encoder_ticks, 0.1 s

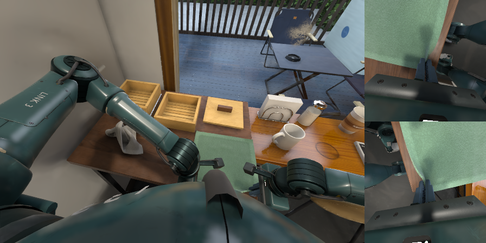R joints 62 62 -99 133 -127 66 -13, 298 -186 16, 10 15 -98, 99 0 11, 4. L joints 84 19 -120 121 -122 60 22, 297 14 16, 10 -17 -98, -99 1 -10, 4. Torso joints 410. Base. Head 11 49. Camera 105 16 535, 65 13 -75, 20 -98 0
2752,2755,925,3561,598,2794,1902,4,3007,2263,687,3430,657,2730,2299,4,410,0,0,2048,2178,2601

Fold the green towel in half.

2760,2754,931,3559,613,2799,1897,5,3015,2267,692,3430,671,2729,2290,0,409,0,0,2048,2179,2601
